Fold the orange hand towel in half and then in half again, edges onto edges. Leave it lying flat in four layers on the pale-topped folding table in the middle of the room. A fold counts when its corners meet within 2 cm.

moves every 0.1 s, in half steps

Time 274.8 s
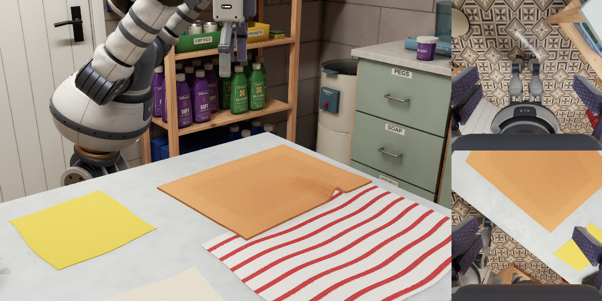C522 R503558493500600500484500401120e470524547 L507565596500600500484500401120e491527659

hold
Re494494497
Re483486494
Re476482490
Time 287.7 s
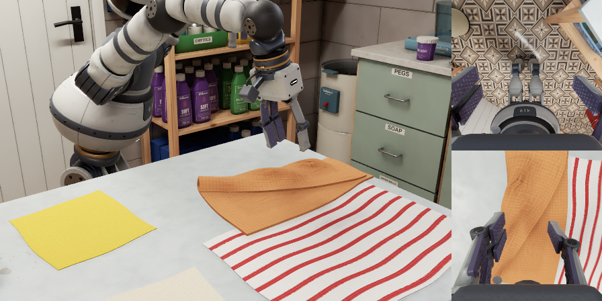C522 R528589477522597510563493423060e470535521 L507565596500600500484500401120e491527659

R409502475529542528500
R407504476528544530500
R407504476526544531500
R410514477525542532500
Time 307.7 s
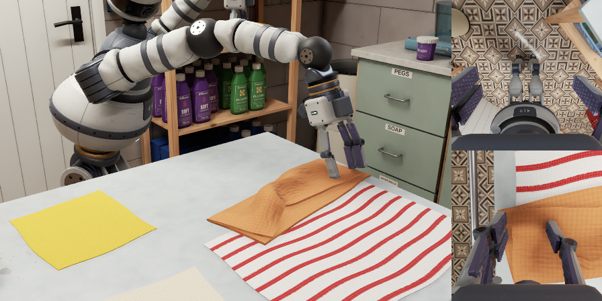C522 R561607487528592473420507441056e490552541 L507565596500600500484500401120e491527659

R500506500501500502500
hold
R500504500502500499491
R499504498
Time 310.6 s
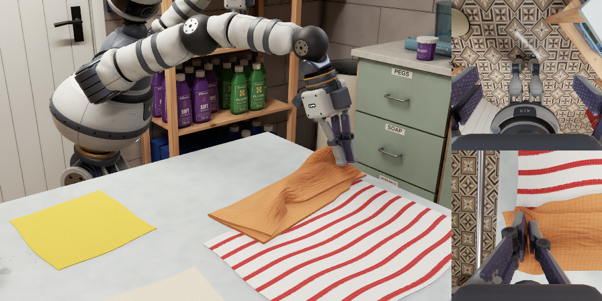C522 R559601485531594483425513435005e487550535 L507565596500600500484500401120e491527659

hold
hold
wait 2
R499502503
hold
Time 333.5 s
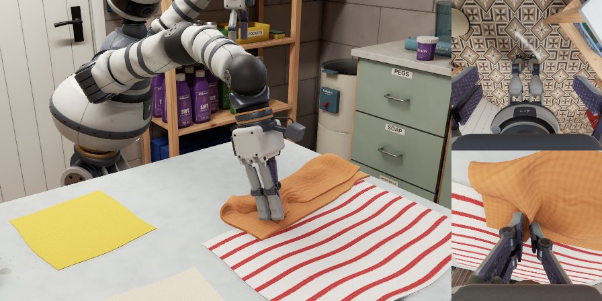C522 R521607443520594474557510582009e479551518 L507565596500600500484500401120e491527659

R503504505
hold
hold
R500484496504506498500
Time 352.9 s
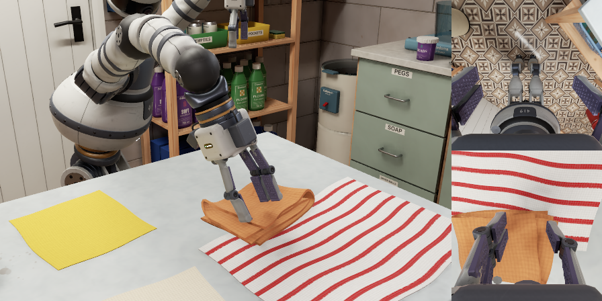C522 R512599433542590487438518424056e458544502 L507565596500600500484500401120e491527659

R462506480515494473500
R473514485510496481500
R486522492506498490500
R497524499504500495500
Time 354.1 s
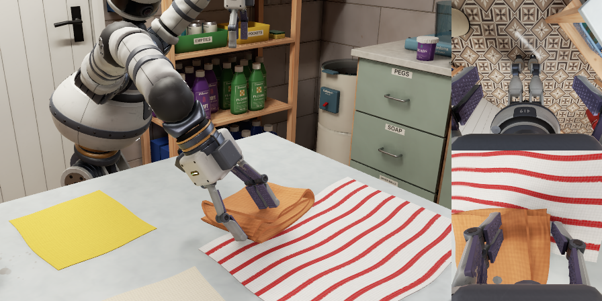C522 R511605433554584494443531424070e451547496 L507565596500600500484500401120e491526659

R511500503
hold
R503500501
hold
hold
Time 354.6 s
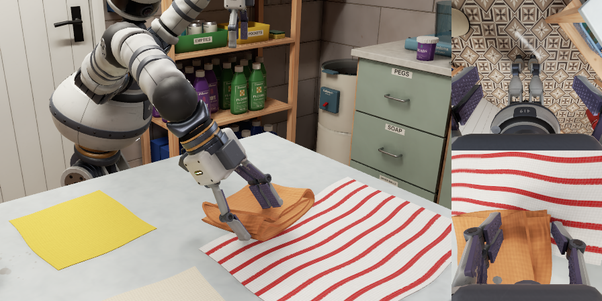C522 R513605433554584494443531424070e452548496 L507565596500600500484500401120e491526659

R499500494
R496500489
R493500483497502499500
R493498483497502499490
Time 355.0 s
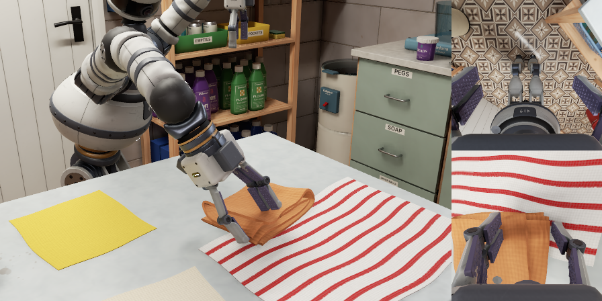C522 R512605431554584493442531424070e452549495 L507565596500600500484500401120e491526659

R491492484496502497490
R492486486496502497490
R497474495495502503500
R505468504494502510493
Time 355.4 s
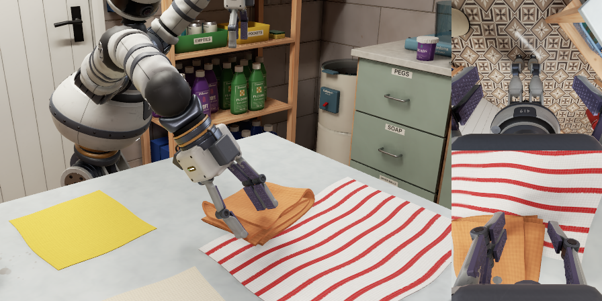C522 R511601429553584490441528424060e451549495 L507565596500600500484500401120e491526659

R515476519493502520500
R523490529489504526500
R524496530489504529500
R519498526491504525500
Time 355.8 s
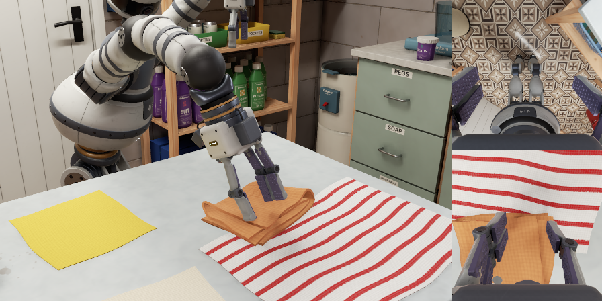C522 R515599434536592482436511424056e459545502 L507565596500600500484500401120e491526659

R511498517494502515500
hold
R500500500
R499500498500500500500
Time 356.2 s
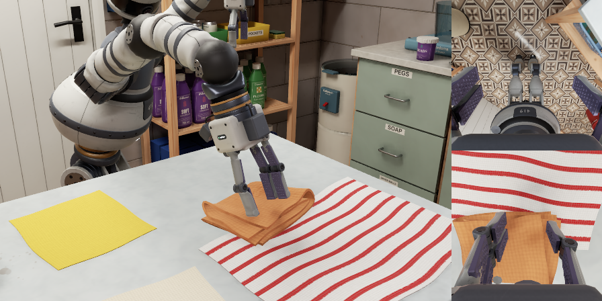C522 R516599436532593481435507425056e463545505 L507565596500600500484500401120e491526659

R499502498500500500508
R488504491503500494500
R478508480505498488500
R472512474507498487500
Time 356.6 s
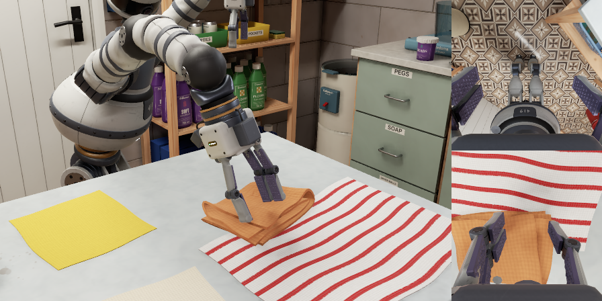C522 R514599433536592482435511424062e460545503 L507565596500600500484500401120e491526659

R473514476508498489500
R481518483506498490500
R492520493503498494500
R499522498
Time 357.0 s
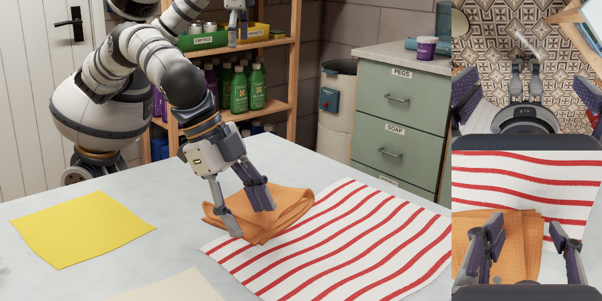C522 R510604430543589487438519424064e455548498 L507565596500600500484500401120e491526659

R500520500
R500512500
R500504500503500501500
hold
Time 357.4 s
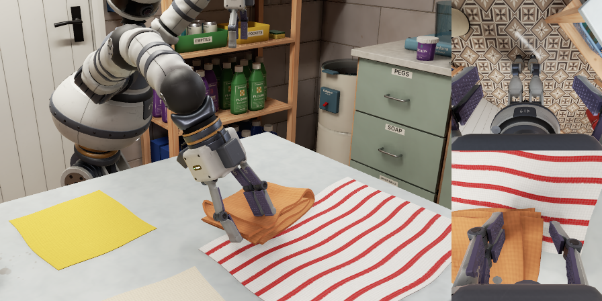C522 R509606430543590488438520424064e455549497 L507565596500600500484500401120e491526659

R500502500500500500494
R501502502
hold
hold
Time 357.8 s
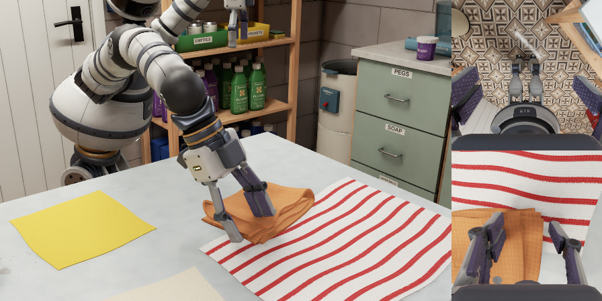C522 R510606430543589488438520424060e455549497 L507565596500600500484500401120e491526659

hold
hold
R501502497500500500493
R503502501
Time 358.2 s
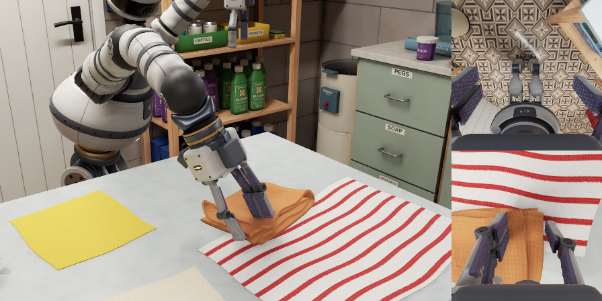C522 R510606430543589488438520424053e455549497 L507565596500600500484500401120e491526659

R504502503500500500490
R505500504498500501490
R503500505496502505490
R503498505494502506500
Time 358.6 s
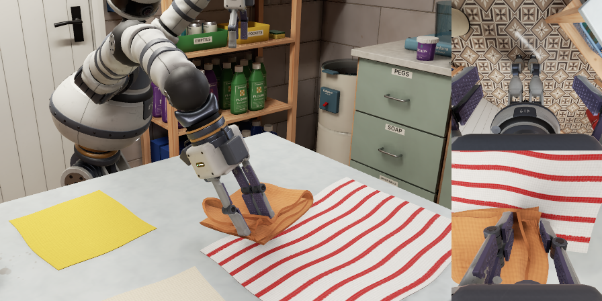C522 R511605432542590487437518425037e456547499 L507565596500600500484500401120e491526659

R505498504492502507490
R506500506494502506490
R507502508496500505490
R507502508
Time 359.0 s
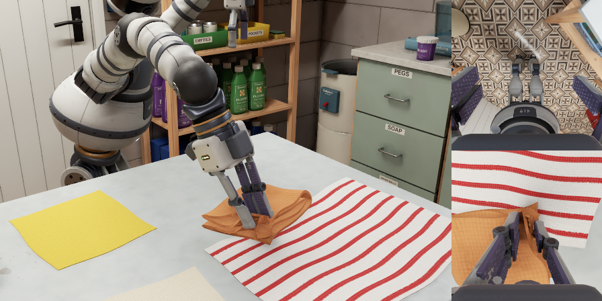C522 R512604433539591483436513424021e458544502 L507565596500600500484500401120e491526659

R506502506498500501490
R507504505498500501490
R508502507499500503493
R509502509497502504493
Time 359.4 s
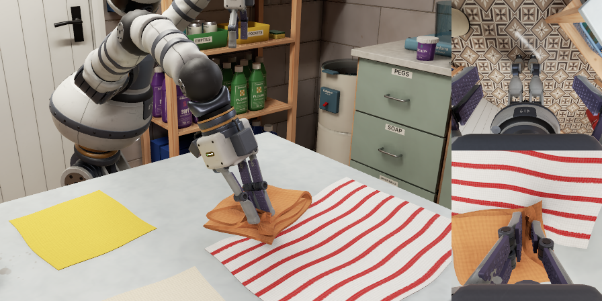C522 R513604434538591482436512424011e459543503 L507565596500600500484500401120e491526659

R508502511497502504494e517492518
R507502508498500501494
R504504503498500501495
hold
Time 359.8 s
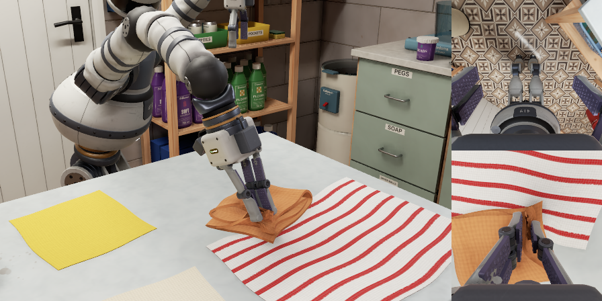C522 R514604436536591480435509425010e461541506 L507565596500600500484500401120e491526659

hold
hold
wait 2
R501500497505492493500
R501496493508486486500
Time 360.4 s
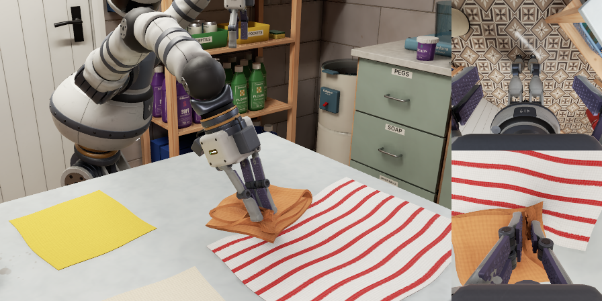C522 R514603435539590483438512423010e460542505 L507565596500600500484500401120e491526659

R499494489508482482500
R499492489507482480500
R498492492507482480500
R498492492506484483500
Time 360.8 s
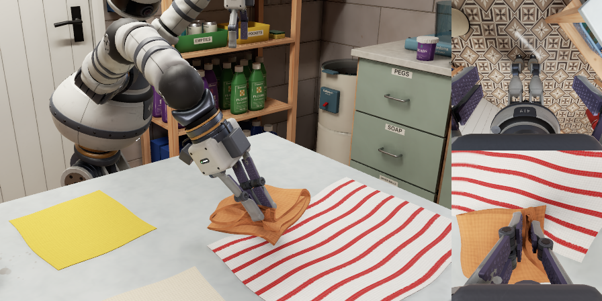C522 R514602433553585493451524416010e453546498 L507565596500600500484500401120e491526659

R499496494503490489500
R501500497
hold
hold
hold
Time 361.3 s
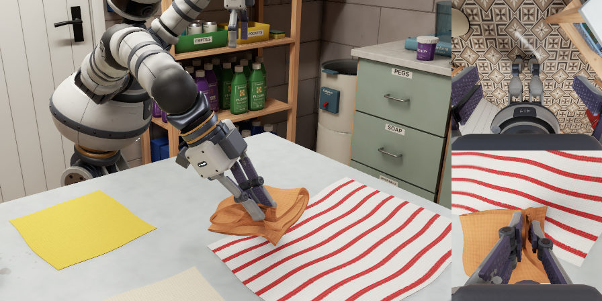C522 R514601433556583495454526415010e452548496 L507565596500600500484500401120e491526659

R501500502493500508500
R501500502487502518500
R502500504483502523500
R502502504483502523500
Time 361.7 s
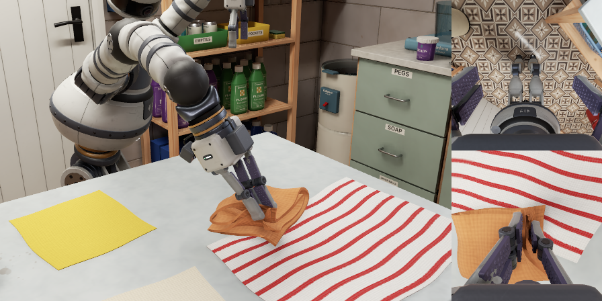C522 R514601433548587490451517415010e456546499 L507565596500600500484500401120e491526659

R504500503483502523500
R503500501481502524500
R504502503482502526500
R502502504482502526500
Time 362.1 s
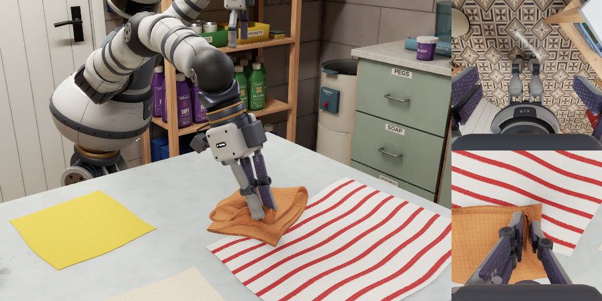C522 R514602434530593477448495415010e463544505 L507565596500600500484500401120e491526659

R504502503481502524500
R504502503481502524500
R501504502482502526500
R503504501484502525500
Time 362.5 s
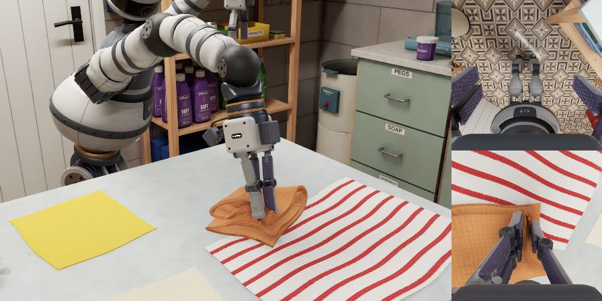C522 R515602434513593464450475417010e471546511 L507565596500600500484500401120e491526659

R503502501483502523500
R504502503485502522514
hold
R502498499496500505520
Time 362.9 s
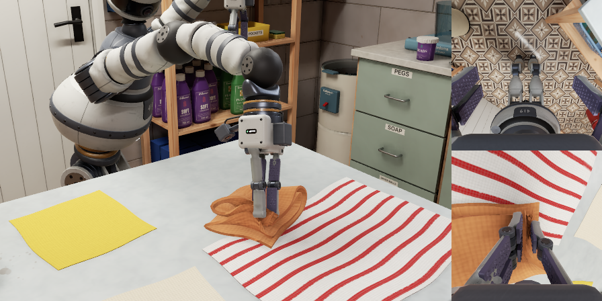C522 R516602435499590456453461421010e476550515 L507565596500600500484500401120e491526659

R502492499
R504488503497500499534
R506488503
R506486506497500499540
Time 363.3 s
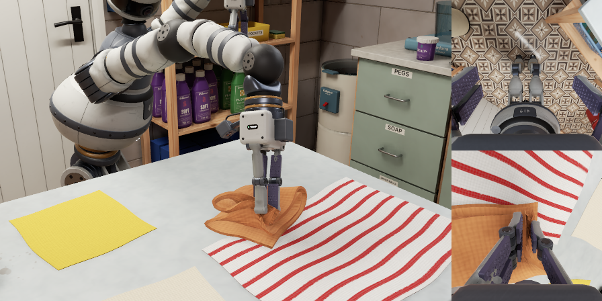C522 R516601435499589455453460421010e476549515 L507565596500600500484500401120e491526659

R508480510497498499537
R508474511501498497500
R506478506508498489500
R501486497512496480500
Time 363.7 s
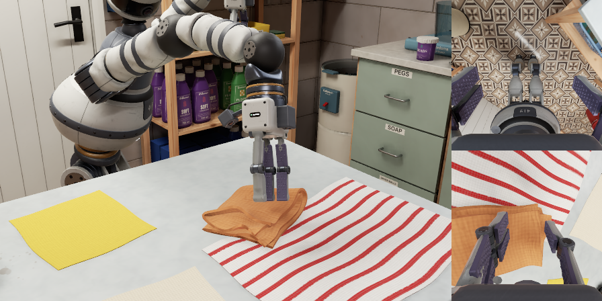C522 R518596437503590456453462420052e475546516 L507565596500600500484500401120e491526659

R498488492516494475500
R499488494518494474500
R499488494517494477500
R499490494513494479500
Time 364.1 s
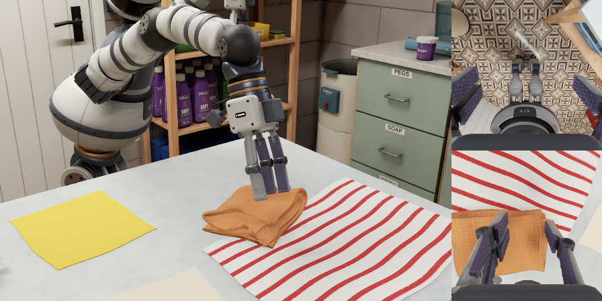C522 R518593436519592465451479416052e468543511 L507565596500600500484500401120e491526659

R500494496508496486500
hold
hold
R499500498507522492476
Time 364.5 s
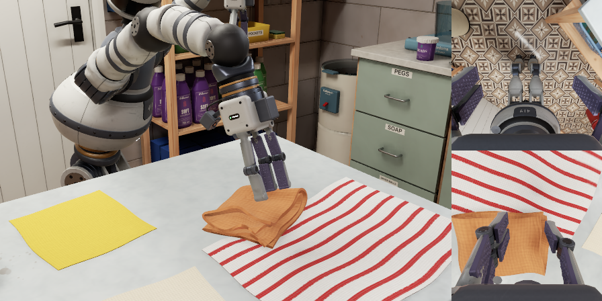C522 R518592435528592471452487413052e465542508 L507565596500600500484500401120e491526659

R497498495517544481500
R495498491526564472500
R492498489532578467500
R492498489534582466500
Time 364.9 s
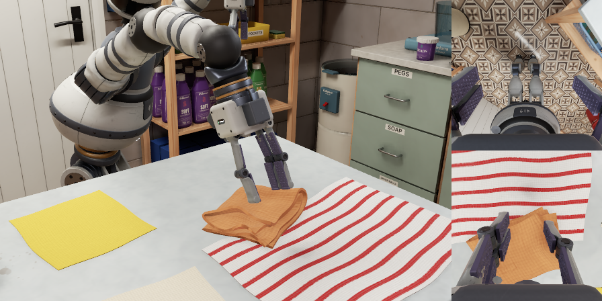C522 R516592433533591473419513443041e463542507 L507565596500600500484500401120e491526659

R492498490535582465500
R492498490540584464500
R492498489543582465500
R493498488543580467500
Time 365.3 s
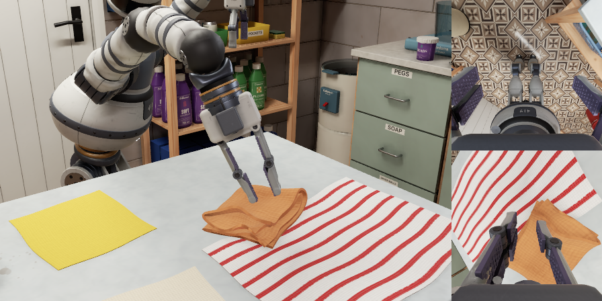C522 R515592431541588476410544507028e461542505 L507565596500600500484500401120e491526659

R494498489546582468500e496508493
R494498489547580470500
R494498489547580470500
R492500489550578470500
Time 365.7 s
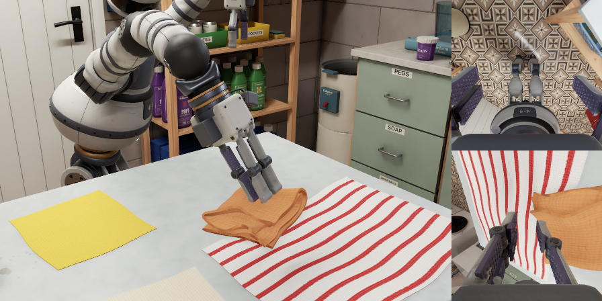C522 R514591429547586479440549563028e459544503 L507565596500600500484500401120e491526659

R492498489552578469500
R492498489554578470500
R493498488555576472500
R492506486557572471500
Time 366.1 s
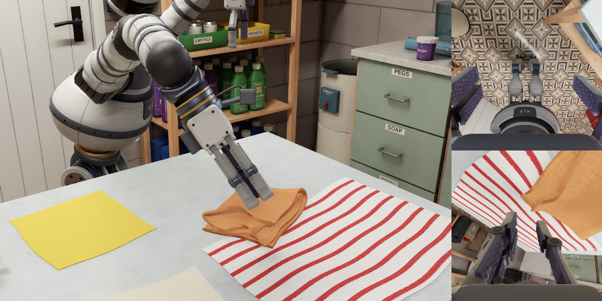C522 R512591426556581482505518598028e456545500 L507565596500600500484500401120e491526659

R490518485556566469500
R489530483554558470500
R489532483547548474500
R493520488528528485500
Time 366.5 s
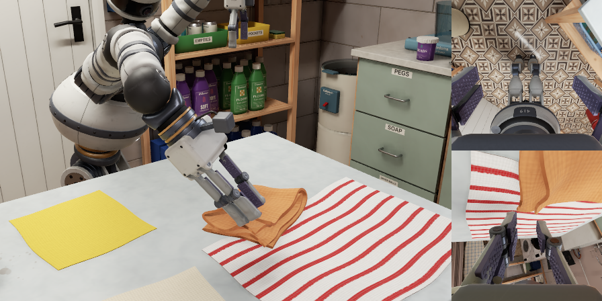C522 R509596423566574486546475585028e452549496 L507565596500600500484500401120e491526659

hold
R500500500
R498502501500500500500
hold
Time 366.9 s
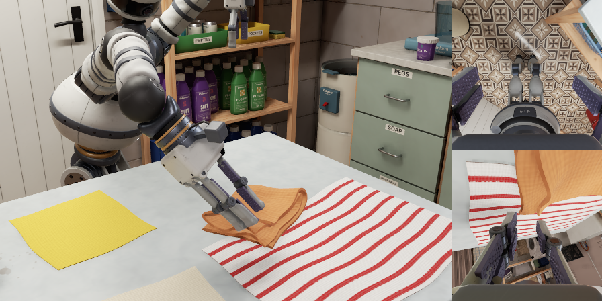C522 R509597423567573487548470582028e451550495 L507565596500600500484500401120e491526659

hold
R506510499498500501496
R510520497
R509524500
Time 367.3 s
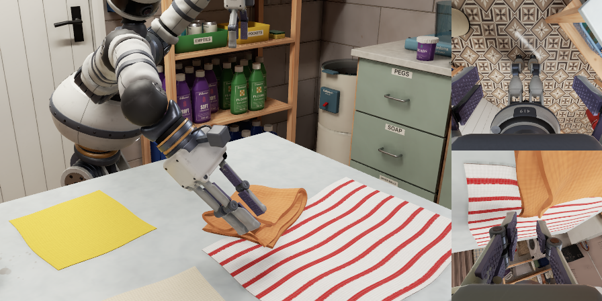C522 R510598422567573486549471582028e452551495 L507565596500600500484500401120e491526659

R508522502
R505518504501498502500
R503516505
hold
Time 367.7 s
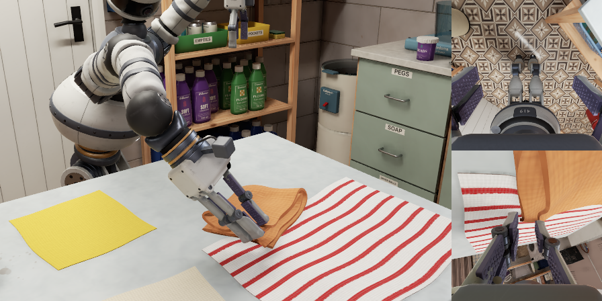C522 R511603423567573487548471583024e453553495 L507565596500600500484500401120e491526659

hold
hold
R500500500502500499490
hold
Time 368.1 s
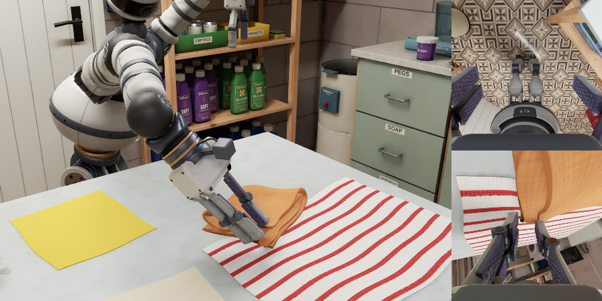C522 R511603423567573488548470583024e453553494 L507565596500600500484500401120e491526659

R500502500500500500500
R500500500
hold
hold
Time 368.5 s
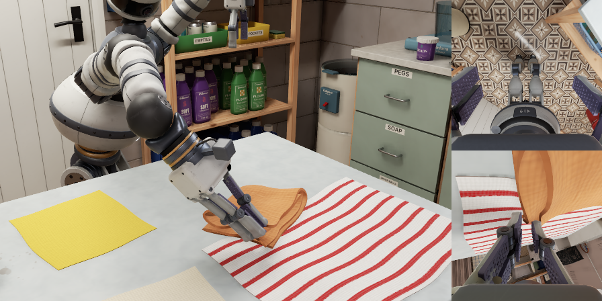C522 R511604423567573488548470583014e453553494 L507565596500600500484500401120e491526659

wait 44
R501500502500500500493
R503498505500500500493
R504494507500500500493
R505492509
